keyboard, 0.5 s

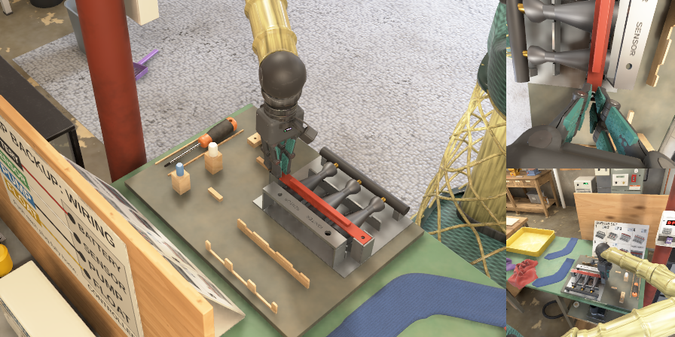R 61 1011 995, 0 100 1, -85 0 -53, 9. Camera 1108, 1 72 70, 100 -1 0

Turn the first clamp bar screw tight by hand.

> d9 e54 x9
